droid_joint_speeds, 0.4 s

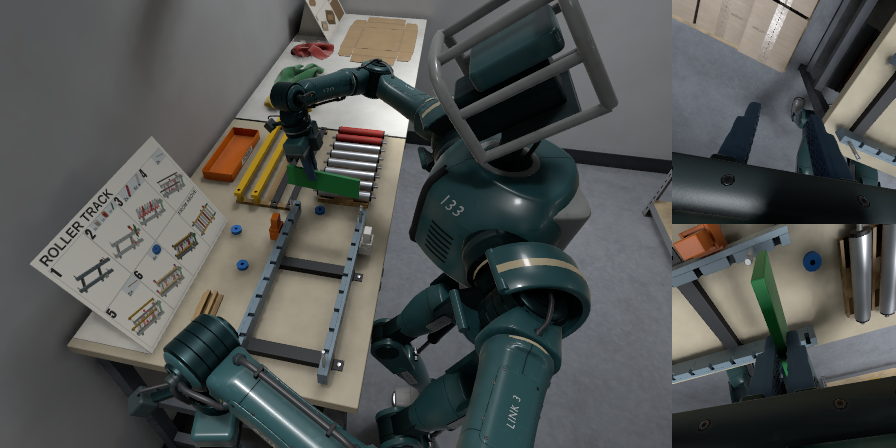R joints 84 64 -73 113 -74 107 70, 362 -279 187, -23 7 -97, -31 -95 0, 7. L joints 110 64 -97 99 100 -99 35, 447 344 232, 0 0 -100, 0 -100 0, 45. Torso joints 382. Base. Camera 311 566 843, 0 -71 -70, -100 1 0

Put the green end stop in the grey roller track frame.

[-0.27, 0.15, -0.10, 0.11, -0.23, -0.23, -0.30, 1.00, 0.01, 0.00, 0.00, 0.00, 0.00, -0.01, 0.00, 0.59, -0.002, 0.000, 0.000, 0.000]
